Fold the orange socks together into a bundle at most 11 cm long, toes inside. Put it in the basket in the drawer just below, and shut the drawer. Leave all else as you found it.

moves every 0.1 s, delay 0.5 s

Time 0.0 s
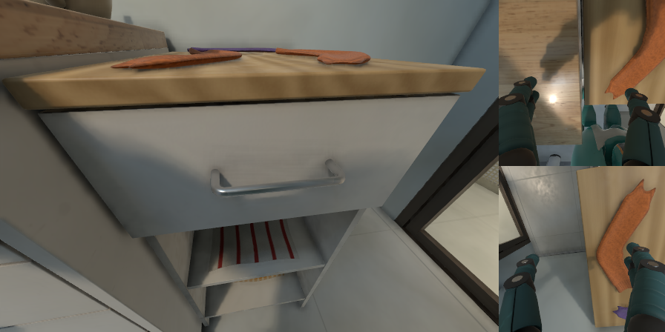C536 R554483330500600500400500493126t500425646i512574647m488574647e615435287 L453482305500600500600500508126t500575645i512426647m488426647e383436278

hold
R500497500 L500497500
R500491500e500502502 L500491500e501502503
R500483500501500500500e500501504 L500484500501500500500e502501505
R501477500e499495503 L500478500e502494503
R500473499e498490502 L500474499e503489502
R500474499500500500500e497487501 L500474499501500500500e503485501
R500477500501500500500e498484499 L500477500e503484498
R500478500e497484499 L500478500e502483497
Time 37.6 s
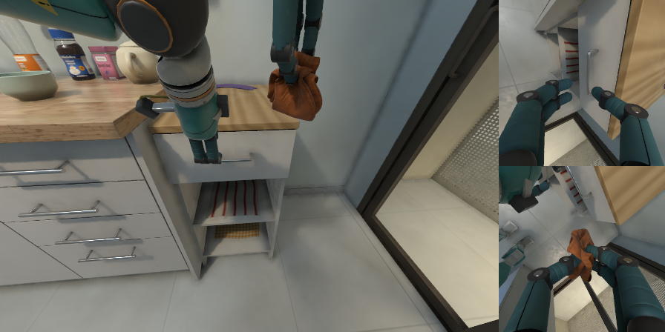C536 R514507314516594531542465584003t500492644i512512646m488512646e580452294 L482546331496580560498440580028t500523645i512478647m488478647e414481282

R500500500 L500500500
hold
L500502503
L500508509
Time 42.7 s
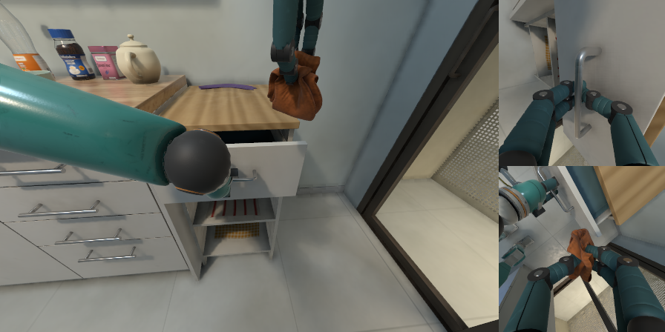C536 R514507314516594531542466584003t500492644i512512646m488512646e580452294 L483568329495571570496429571000t500501642i512498644m488498644e418495278

L502496458e518501504
L502496457e519505502
L502496461e520505501
L502496469i500519489e520500502
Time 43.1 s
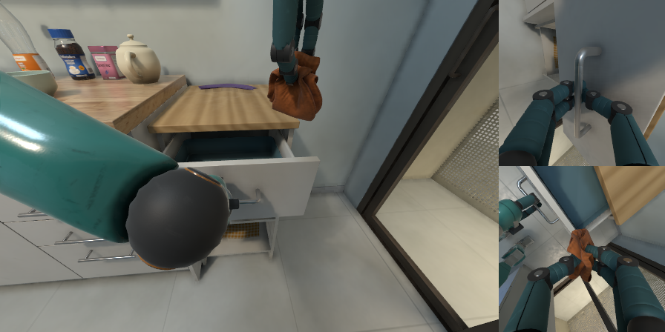C536 R514507314516594531542466584003t500492644i512512646m488512646e580452294 L485568308496571571496429571000t500501642i512498644m488498644e424491281

L501496479e517497502
Le509496502
hold
hold
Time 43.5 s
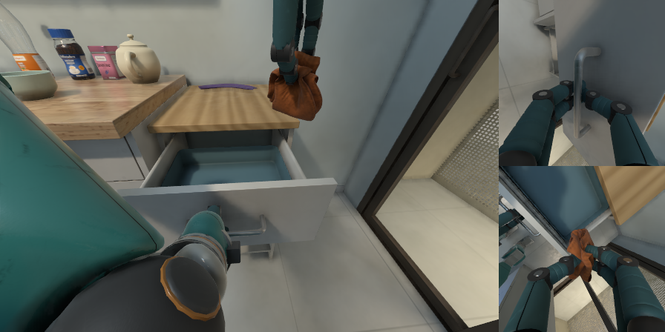C536 R514507314516594531542466584003t500492644i512512646m488512646e580452294 L486568293496571571496429571000t500501642i512498644m488498644e430492282

L499496499
R497501501500495500500
R489505504500482500500
R482509507500470500500
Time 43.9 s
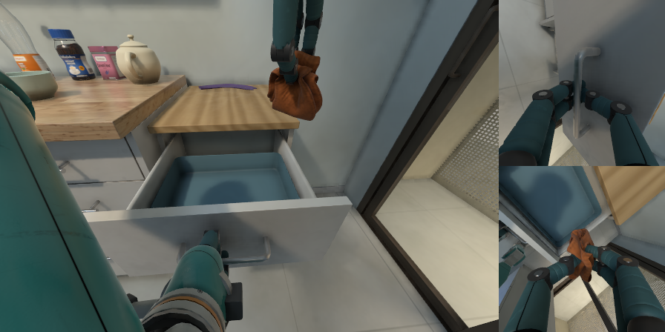C536 R514507314516594531542466584003t500492644i512512646m488512646e580452294 L486568284495571571496429570000t500500641i512497644m488497644e436493283

R478512509500462500500
R475512511500458500500
R475512512500457500500e503508500
R475512512500456501500e502508500
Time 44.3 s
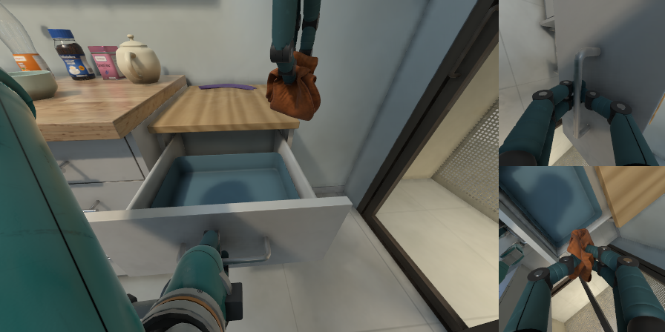C536 R512508315514594532536466587003t500492644i512512646m488512646e580452294 L486568284495571571496429571000t500500641i512497644m488497644e436493283

R475513512500456501500e499510500
R474514512500456500500
R475516511500456500500
R477524510500458500500
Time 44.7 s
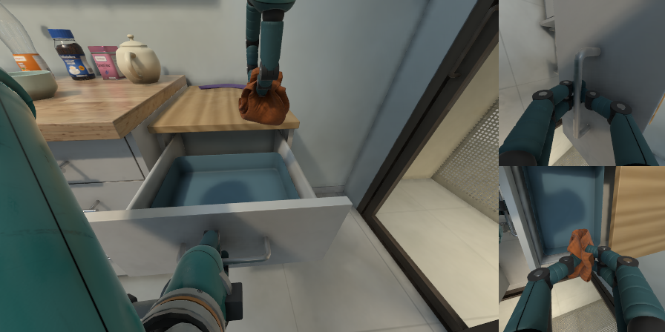C536 R500514320492594533475466591002t500492644i512511646m488511646e580457295 L486568284495571571496429571000t500500641i512497644m488497644e436493283

R480534508500464501500
R485541505500472501500
R490545502501479500500
R494546500501484500500e489524499
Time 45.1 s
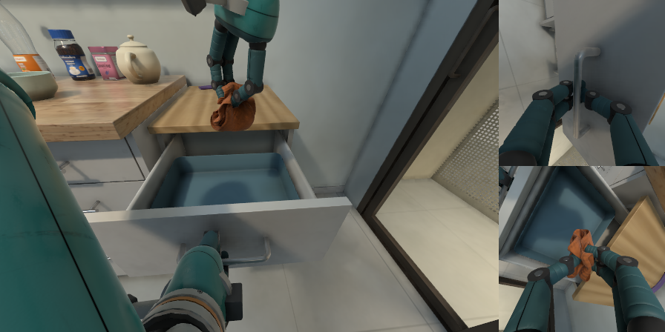C536 R489520325473594520425466557001t500492644i512511645m488510646e578463295 L486568284495571571496429571000t500500641i512497644m488497645e436493283

R495547499501486500500
R495546499500487500500
R495545500500487500500
R495543500501489500500
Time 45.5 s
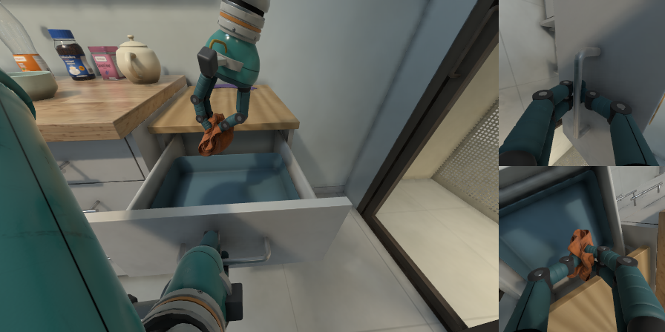C536 R482535328467594507409466523001t500492644i512510645m488510646e572471296 L486568284495571571496429571000t500500641i512497644m488497645e436493283

R497538499501493500500
R499531499501496500500
R503528500
R508524500500500500500e500510496
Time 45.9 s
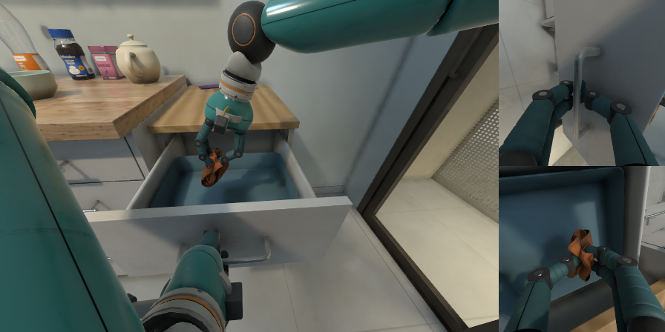C536 R480555327466594500406466503001t500492644i512510645m488510646e567483295 L486568284495571571496429571000t500500641i512497644m488497645e436493283

R514519500e506507497
R518516501
R515514501
R511511500
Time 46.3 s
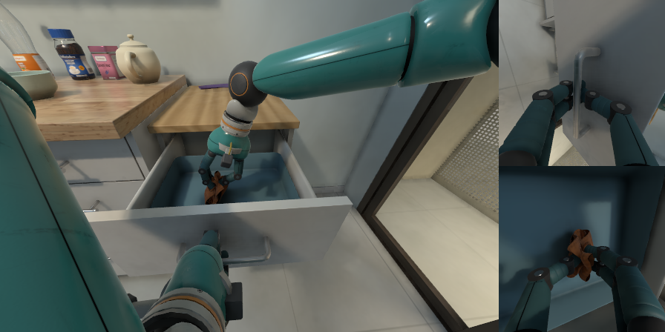C536 R479573327466594498406466494001t500492644i512510645m488510646e560495291 L486568284495571571496429571000t500500641i512497644m488497645e436493283

R506506500
hold
hold
hold
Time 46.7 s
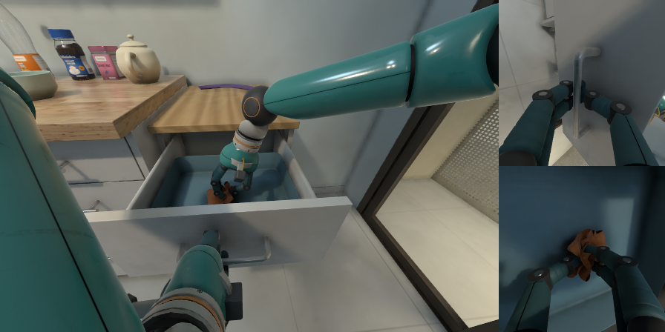C536 R486581328466594498406466494001t500492644i512510645m488510646e563498289 L486568284495571571496429571000t500500641i512497644m488497645e436493283

hold
hold
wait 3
R504500499
R505497500t500517489i500488494m500487493
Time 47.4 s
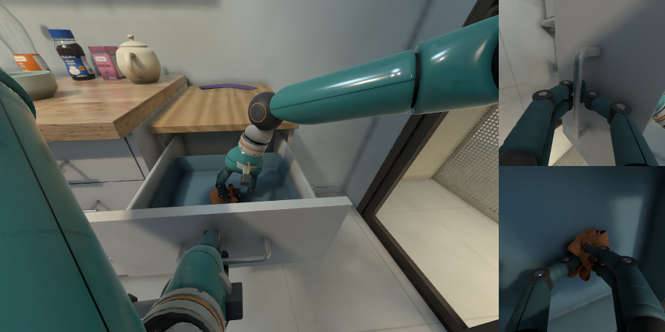C536 R487581328465594498406465494001t500492644i512510645m488510646e564498289 L486568284495571571496429571000t500500641i512497644m488497644e436493283

R506497500t500495498i500505499m500505499
R505498500t500480501i500517501m500517501
R505498500t500477502i500519502m500519502
R504497500t500480502i500518502m500518501
R504497500t500492501i500509501m500508501
R505497500t500499500i500502500m500502500
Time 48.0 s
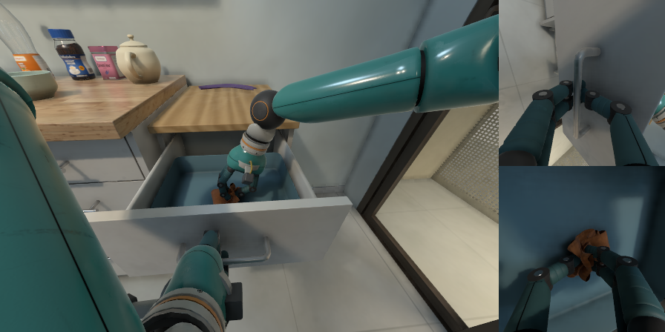C536 R489580328466594498406466494003t500491644i512511645m488511645e566498289 L486568284495571571496429571000t500500641i512497644m488497644e436493283

R508494500i500498500m500499500
R511491500i500498500
R514490500m500499500
R515488500
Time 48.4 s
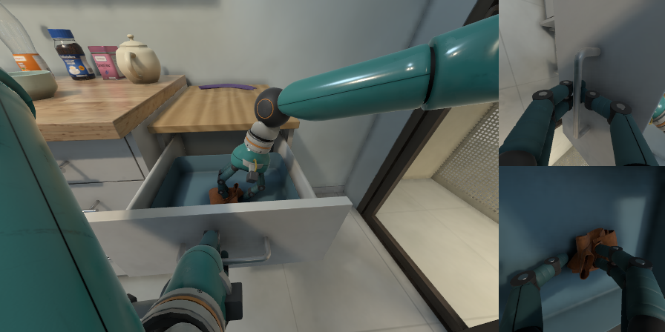C536 R491580328466594498406466494045t500468646i512531647m488530647e568497289 L486568284495571571496429571000t500500641i512497644m488497645e436493283

R511479500
R505468500500499499500e512479505
R501457499500499496500e505470509
R499452499500500492500e498466510
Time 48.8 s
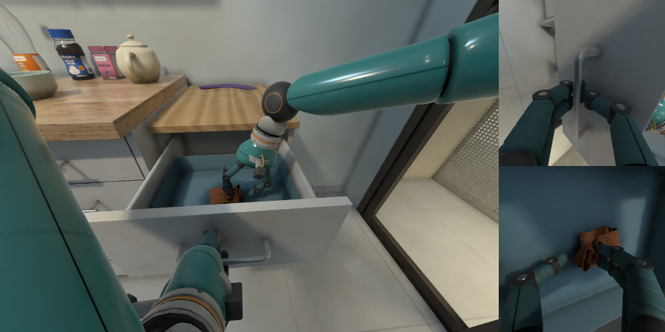C536 R495576328466594498406466494043t500469645i512529647m488530647e573495290 L486568284495571571496429571000t500500641i512497644m488497645e436493283

R497447499501500489500e490463511
R496445498501500487500e484461511
R496443498500500486500e479460509
R496446498500500486500
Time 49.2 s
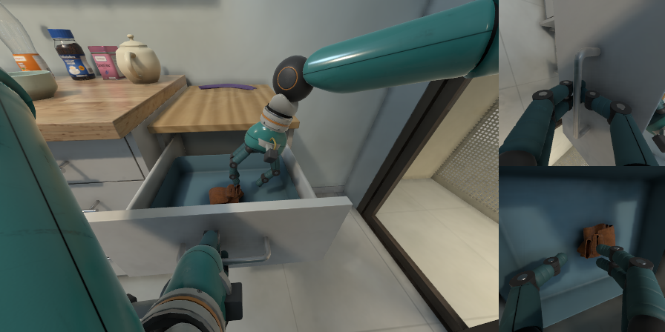C536 R499563328468595498405468493043t500469645i512529647m488529647e578487292 L486568284495571571496429571000t500500641i512497644m488497645e436493283

R496454499500500488500
R497466499500500491500
R498480499
hold
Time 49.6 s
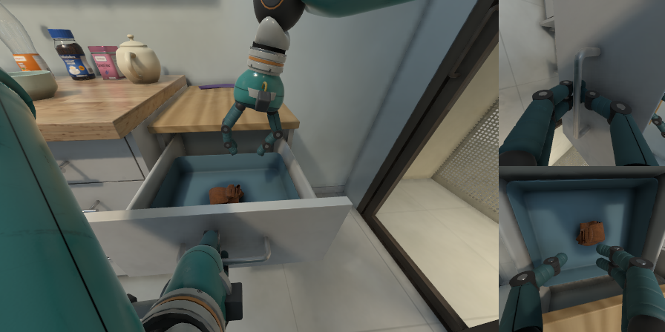C536 R498543329484599499402484493043t500469645i512529647m488529647e575474295 L486568284495571571496429571000t500500641i512497644m488497645e436493283

hold
hold
R513494495 L499497508e502488505
R527489491 L498497519e503478508
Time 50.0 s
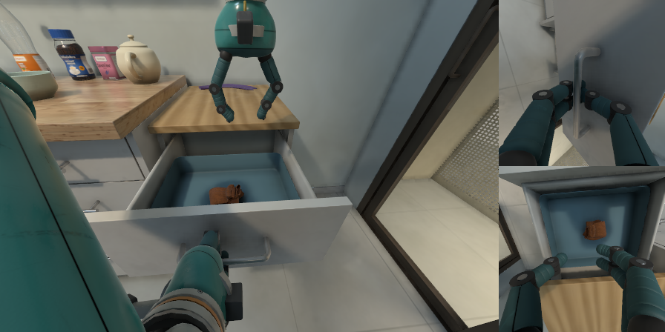C536 R497524328499600500400499494043t500469645i512529647m488529647e566460297 L487568284495571571496429571000t500500641i512497644m488497645e436493283

R535486490 L498497532m500519489e496475508
R535487490500500499500 L498497544e489476506
R534487491 L497497548e487478504
R533487491 L497497548e489481503
R532488491 L498498549e491484503
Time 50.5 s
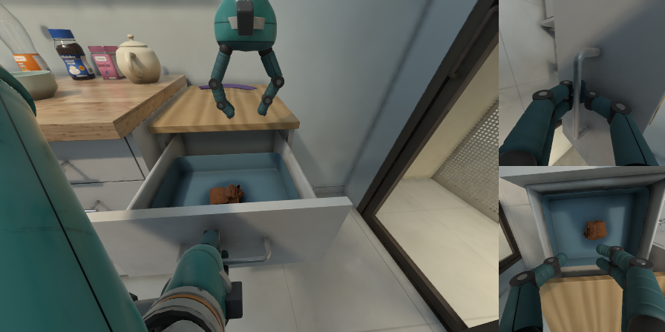C536 R501522327500600500400500493043t500469645i512529647m488529647e572458296 L486568286496571570496429571000t500498641i512498644m488498644e438489285

R527489492 L498498548e493486502
R516493495 L497497549t500483489i500517491m500517491e494488501
L497497549t500482488i500518490m500518490e496490501
L497498548t500481486i500519489m500519489e499493501
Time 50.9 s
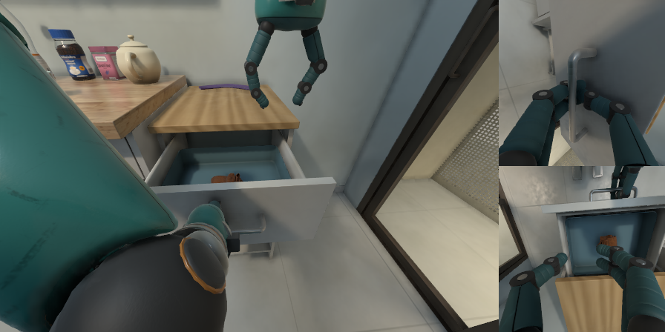C536 R516517323500600500400500494043t500469645i512529647m488529647e587454292 L485568303495571571496429571000t500498641i512498644m488498644e433480286

L497497547e501495501
L498497540e502496501
L499498531e503498501
L499498522e502498501
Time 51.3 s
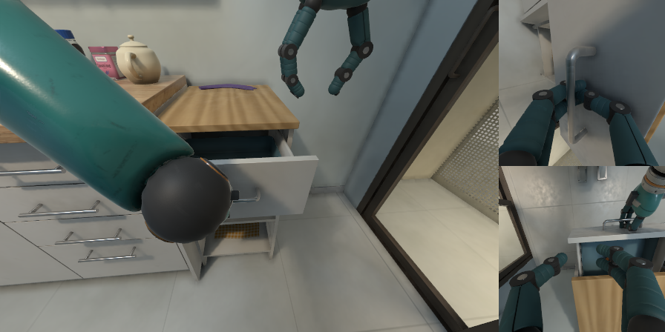C536 R525513320500600500400500494043t500469645i512529647m488529647e594452289 L483568323495571571496429571000t500498641i512498644m488498644e431476287

L499498516
L500498512
L500498511
L500498510
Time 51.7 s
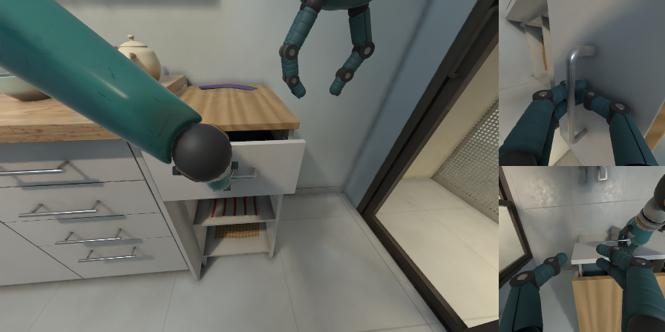C536 R525513320500600500400500494043t500469645i512529647m488529647e594452289 L482568339495571571496429570000t500498641i512498644m488498644e432475287

L500498510
L500498509
L500498508
L500498508
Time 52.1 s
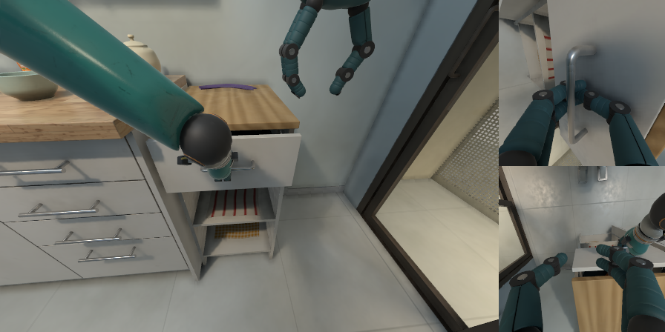C536 R525513320500600500400500494043t500469645i512529647m488529647e594452290 L482568346495570571495429570000t500498641i512498644m488498644e433475287

L500498508
L500499507
L501499506
L500499502i500519490
